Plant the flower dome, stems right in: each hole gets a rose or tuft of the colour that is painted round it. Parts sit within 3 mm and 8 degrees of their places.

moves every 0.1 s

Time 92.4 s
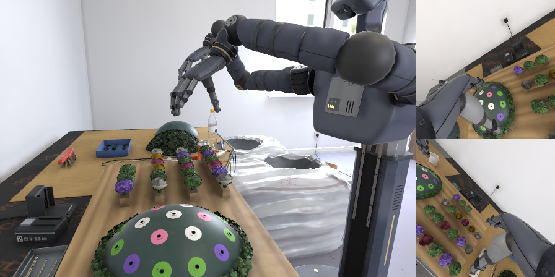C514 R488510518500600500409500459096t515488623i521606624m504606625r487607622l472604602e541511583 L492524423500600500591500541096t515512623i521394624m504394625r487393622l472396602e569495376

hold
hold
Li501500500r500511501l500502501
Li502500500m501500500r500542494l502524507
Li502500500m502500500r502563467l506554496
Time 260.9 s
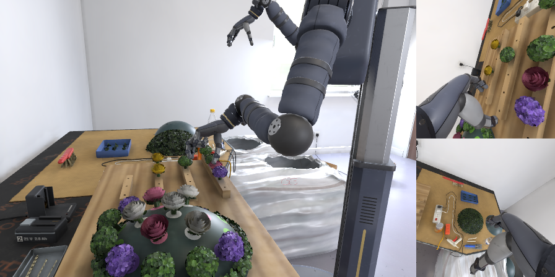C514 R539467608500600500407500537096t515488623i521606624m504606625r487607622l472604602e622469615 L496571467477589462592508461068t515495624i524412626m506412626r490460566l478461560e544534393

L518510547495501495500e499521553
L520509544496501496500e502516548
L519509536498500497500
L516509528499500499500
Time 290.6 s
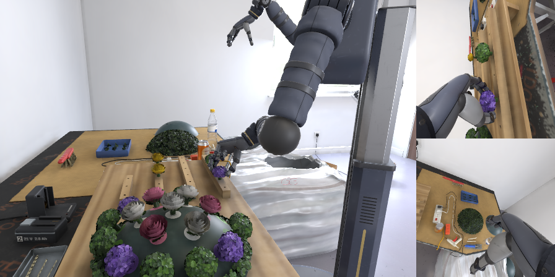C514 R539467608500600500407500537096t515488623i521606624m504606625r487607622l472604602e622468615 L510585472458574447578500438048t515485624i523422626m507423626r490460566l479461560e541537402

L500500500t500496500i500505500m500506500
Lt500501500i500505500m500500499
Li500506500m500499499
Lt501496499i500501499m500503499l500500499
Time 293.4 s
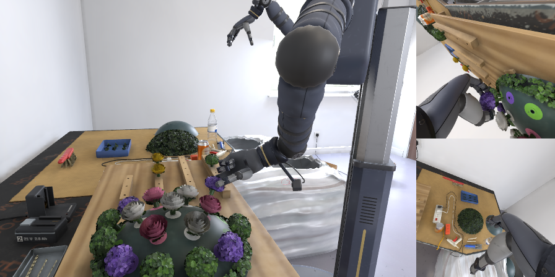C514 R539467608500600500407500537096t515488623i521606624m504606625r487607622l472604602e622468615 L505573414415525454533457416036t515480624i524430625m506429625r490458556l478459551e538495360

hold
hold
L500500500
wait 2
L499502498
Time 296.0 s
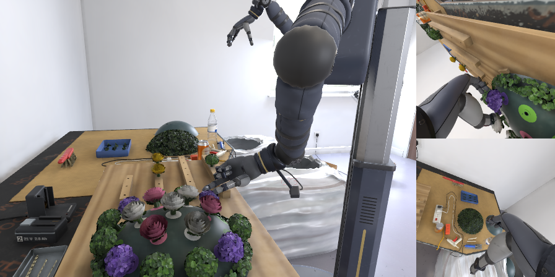C514 R539467608500600500407500537096t515488623i521606624m504606625r487607622l472604602e622469615 L503576412415526453533457416056t514490624i524419626m506418625r490458558l478460553e537495360

L488490528503498498500r500501506l501501505
L480493536506496496500
L477494542509495494500r500501505l501501504
L477495545512494493500r500500502
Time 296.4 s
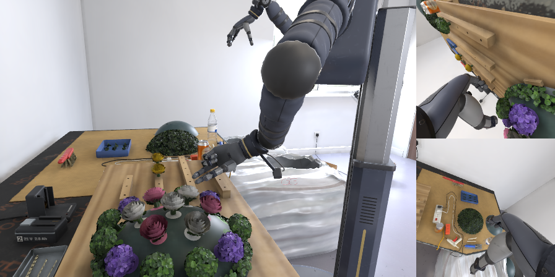C514 R539467608500600500407500537096t515488623i521606624m504606625r487607622l472604602e622469615 L494573429421536451536463414068t515495624i524412625m506412625r490460565l479461559e533500364

L479496547513493492500r500500502
L483497549513493492500r500500501e482519525
L487497550513493492500
L490498550513493492500
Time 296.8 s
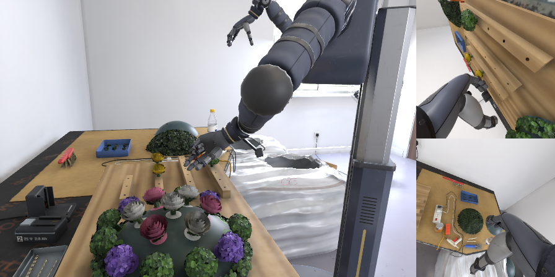C514 R539467608500600500407500537096t515488623i521606624m504606625r487607622l472604602e622468615 L488572451432555452542476412068t515495624i524412625m506412625r490460566l479461560e526509376

L494498550514493491500
L498498550514493492500
L503499550513493492500e492521536
L507500550513493492500e494520537
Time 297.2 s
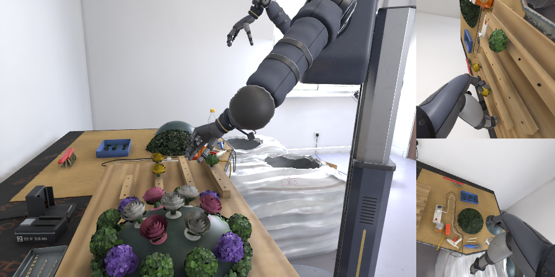C514 R539467608500600500407500537096t515488623i521606624m504606625r487607622l472604602e622468615 L488573473445572458549488414068t515495624i524412625m506412625r490460566l479461560e522519391

L512501548513493492500
L516502547513493492500
L519503544512493492500
L521503540511494493500
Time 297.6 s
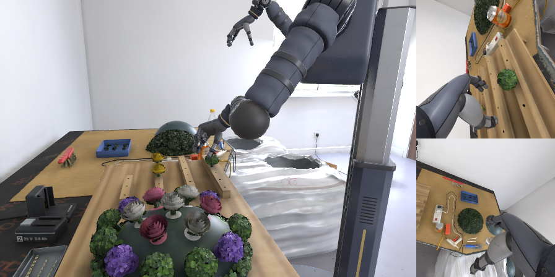C514 R539467608500600500407500537096t515488623i521606624m504606625r487607622l472604602e622468615 L496574494459585468557497418068t515495624i524412625m506412625r490460566l479461560e524528407

L521505533508496496500e508513527
L519506525504498498500
L513506516502500499500
L508505509
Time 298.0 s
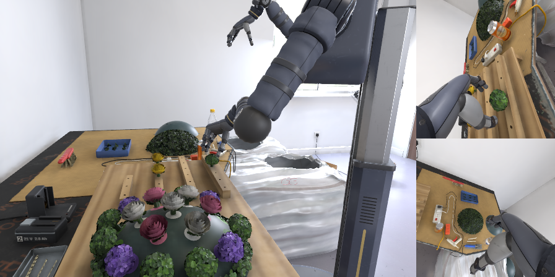C514 R539467608500600500407500537096t515488623i521606624m504606625r487607622l472604602e622468615 L503577504463588472559500420068t515495624i524412625m506412625r490460566l479461560e527533417

L503503503
hold
hold
hold
L500506500t500494500i500504500m500504500
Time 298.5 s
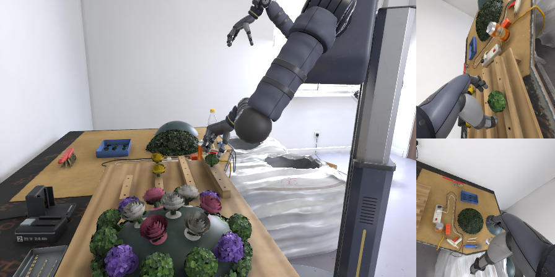C514 R539467608500600500407500537096t515488623i521606624m504606625r487607622l472604602e622468615 L504577504462588472559500419068t515495624i524412625m506412625r490460566l479461560e528534417

L500512500t500493500i500505500m500505500
L500515500500499500500i500505500m500505500
L500513500t500495500i500505500m500505500
L500510500t500495500i500505500m500505500
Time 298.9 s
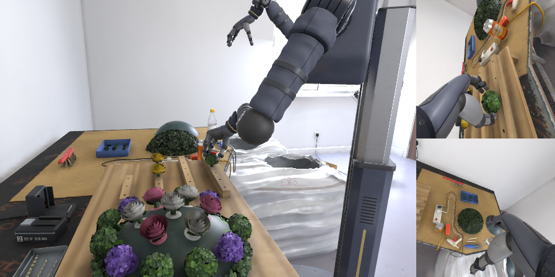C514 R539467608500600500407500537096t515488623i521606624m504606625r487607622l472604602e622468615 L504583504463588472560500420055t515488624i524418625m506417625r490460566l479461560e529535418

L500507500i500505500m500505500
Lt500496500i500505500m500505500
Lt500497500i500505500m500505500
Lt500501500i500501500m501500500
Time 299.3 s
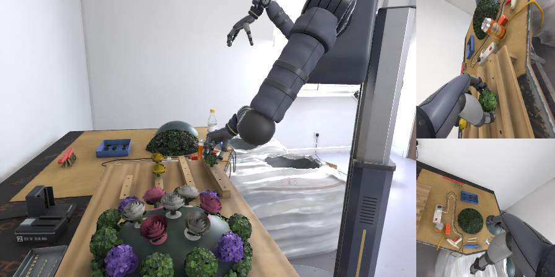C514 R539467608500600500407500537096t515488623i521606624m504606625r487607622l472604602e622468615 L504585504463588472560500420047t515485624i524423625m506423625r490460566l479461560e530535418

Lt500496500i500501500m500501500r500500499
Lt501490499i500503499m500503499r500500497l500499498
Lt501488499i499504500m500505499l501500497
Li499505500r500500497l501499497
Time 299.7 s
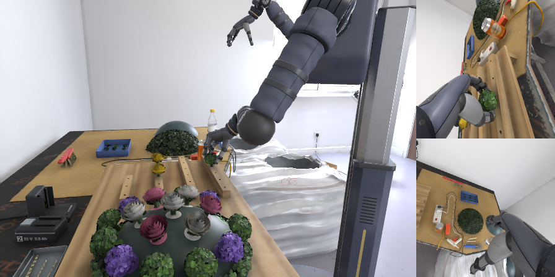C514 R539467608500600500407500537096t515488623i521606624m504606625r487607622l472604602e622468615 L504585504463588472560500420045t515483624i524423625m506423625r490460564l479461558e530535418

L500499500t501489498i499507499m500507498r500500497l501499497
L500493500i500508499r500500497
L500487499t500489499m500507499r500500497l500500498
L501483495t500489499r500499497l500500498
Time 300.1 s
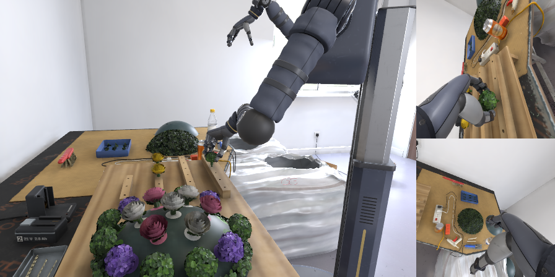C514 R539467608500600500407500537096t515488623i521606624m504606625r487607622l472604602e622468615 L504582504463588472560500420041t515482624i524426625m506425625r490460560l479460555e529535417

L502481489500499501500
L504484475500497503500i499505499r500499498l500499498e499496480
L507489461500493505500e504495470
L509492454500489508500e512497468
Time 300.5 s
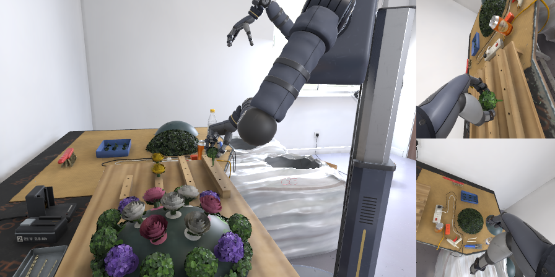C514 R539467608500600500407500537096t515488623i521606624m504606625r487607622l472604602e622469615 L505576496461587471563502422040t515481624i524426625m506426625r490459558l479459552e530533409

L509494453500486510500r500499498l500499499e516499470
L509495453500485511500e517500473
L508496454500485511500e517499474
L508497454500484511500t500488498i500506499m500506499r499499500e517497476
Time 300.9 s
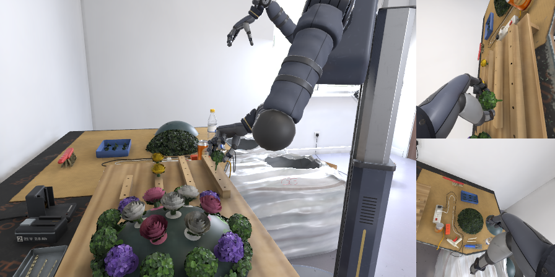C514 R539467608500600500407500537096t515488623i521606624m504606625r487607622l472604602e622469615 L509572473455581462578515439039t515480624i523427625m506427625r490458556l478458551e537532396

L508498453500484511500e519496477
L508498453500485512500e529498475
L508498453500485512500e539500475
L508499453500484511500e544499476
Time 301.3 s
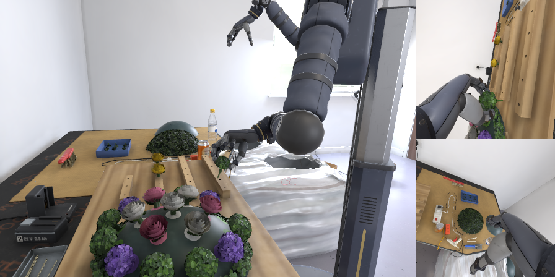C514 R539467608500600500407500537096t515488623i521606624m504606625r487607622l472604602e622469615 L512571451452573452586530458038t515480624i524427625m507427625r490457556l478458551e549531385

L507499454500484511500e545496479
L507499454500485511500e544493481
L507500453500485511500e543492484
L506500453500485512500e543492488
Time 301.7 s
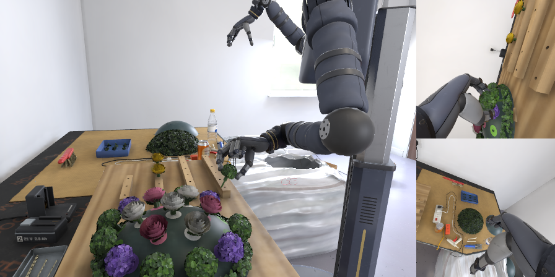C514 R539467608500600500407500537096t515488623i521606624m504606625r487607622l472604602e622468615 L516570430453566441587544480037t514480624i524427625m507427625r490457556l478458551e568528376

L506500453500485512500e543492492
L506501453500485510500e542490495
L505502453500487509500e538489496
L503503459500491507500e523488493
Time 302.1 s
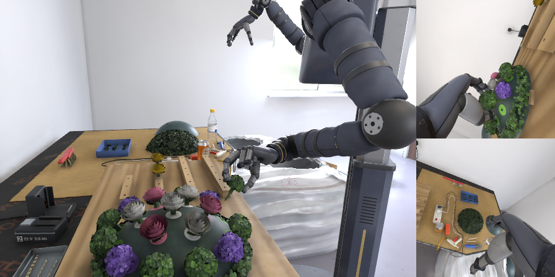C514 R539467608500600500407500537096t515488623i521606624m504606625r487607622l472604602e622469615 L518570409457559432582558498037t514480624i524428625m507427625r490457556l478458551e586523372

L501504467500495504500
L498506479
L496507489t502489498
L497504496
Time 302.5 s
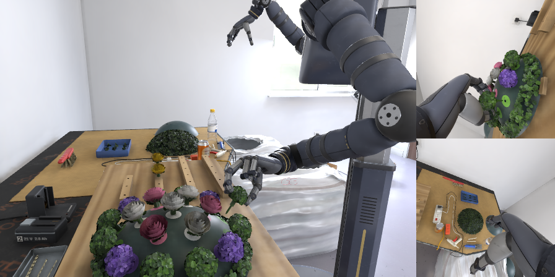C514 R539467608500600500407500537096t515488623i521606624m504606625r487607622l472604602e622469615 L518573398458557430580561502037t515480624i524428625m507427625r490457556l478458551e588519369

L499501499
hold
hold
L499502497
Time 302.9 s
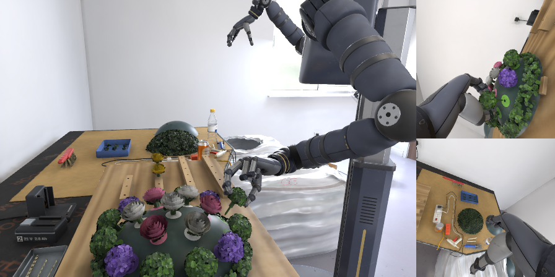C514 R539467608500600500407500537096t515488623i521606624m504606625r487607622l472604602e622469615 L517573398458557430580561502037t516480624i524427625m507427625r490457556l478458551e588519369

L498503495
L497505496
L496506497
L494507497
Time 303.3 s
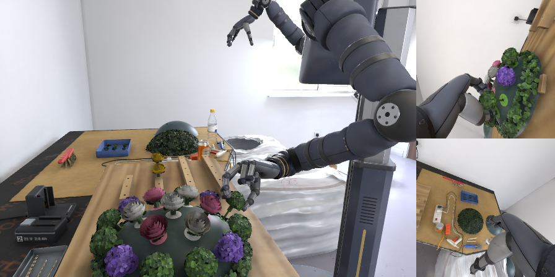C514 R539467608500600500407500537096t515488623i521606624m504606625r487607622l472604602e622469615 L516575396458557430580560502037t516480624i524427625m507427625r490457556l478458551e587519369

L494508497
L494508497
L494507497
L496505498
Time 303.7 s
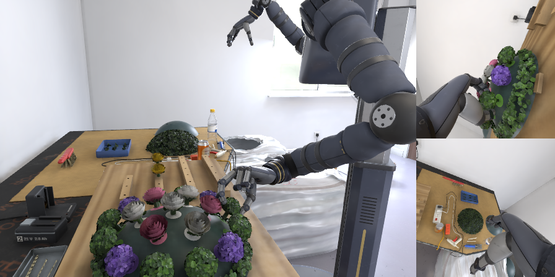C514 R539467608500600500407500537096t515488623i521606624m504606625r487607622l472604602e622469615 L513578395458557430580560502037t516480624i524427625m507427625r490457556l478458551e586521370

L498504499
hold
L499500500t500489498
hold
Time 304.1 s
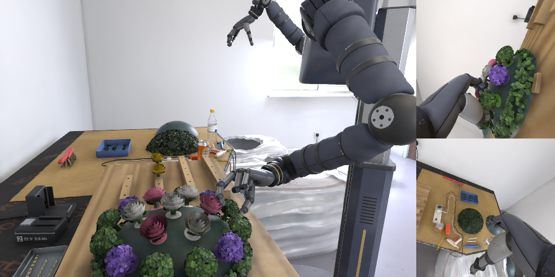C514 R539467608500600500407500537096t515488623i521606624m504606625r487607622l472604602e622469615 L513579395458557430580560502037t516480624i524427625m507427625r490457556l478458551e585521370

hold
L500500500t500492499i500504500m499504499
L501499500t500497500i500501500m500501500
Lt500501500i500499500m500499500
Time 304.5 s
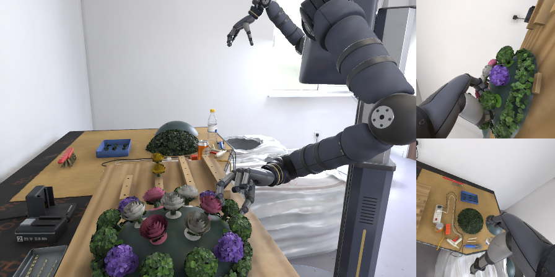C514 R539467608500600500407500537096t515488623i521606624m504606625r487607622l472604602e622469615 L513579395458557430580560502039t515481624i524427625m506427626r490457556l478458551e586521370

L501498500t500502500i500498500m500498500
L505494502t500503500i500497500m500497500
L509488504t500504500i500496500m500496500
L514478507t500511500i500488500m500488500r500501502l501502502
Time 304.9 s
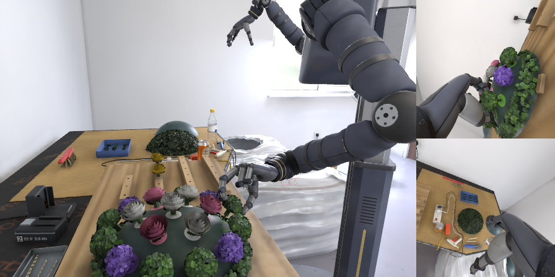C514 R539467608500600500407500537096t515488623i521606624m504606625r487607622l472604602e622469615 L516575396458557430580560502047t515485624i524423625m507422626r490457556l478458551e587520369

L518470509t500518500i500481500m500481500r500502506l500501503
L514466507t500518500i500481500m500481500r500501504l501502506e515488495
L508468504e514489496
L503477501r500500502l500500503e507492496
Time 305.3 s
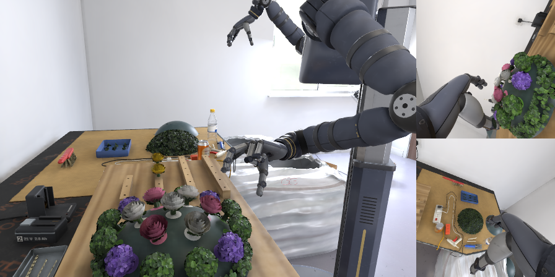C514 R539467608500600500407500537096t515488623i521606624m504606625r487607622l472604602e622468615 L521561399458558430580560502087t515504625i524402626m507402626r490459561l479461557e592515367

L500486499l500500502
L499494499r500500502
Lr500500502
Lr500500502l501500501
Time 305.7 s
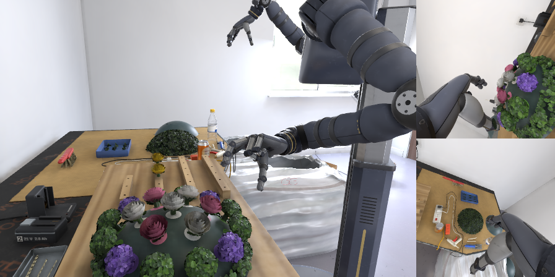C514 R539467608500600500407500537096t515488623i521606624m504606625r487607622l472604602e622468615 L521559399458557430580560502088t515505625i524401626m507401626r490459564l478461559e593513366

Lr500500502
hold
Lr500501501
hold
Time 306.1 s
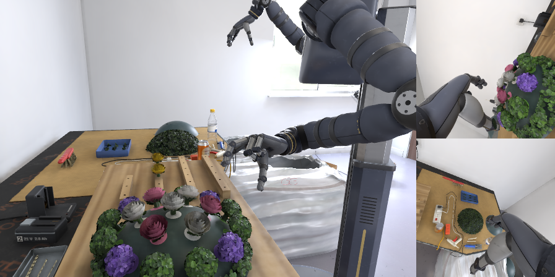C514 R539467608500600500407500537096t515488623i521606624m504606625r487607622l472604602e622468615 L521559399458557430580560502088t515505625i524401626m507401626r490460566l479461559e593514366

hold
hold
hold
hold
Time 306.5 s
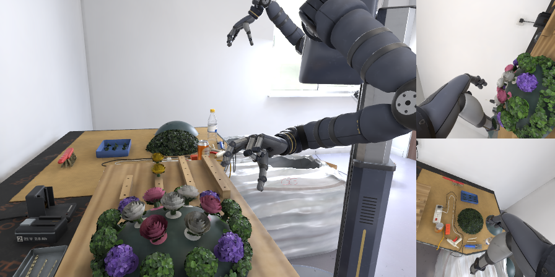C514 R539467608500600500407500537096t515488623i521606624m504606625r487607622l472604602e622468615 L521559399458557430580560502088t515505625i524401626m507401626r490460566l479461559e593514366

done
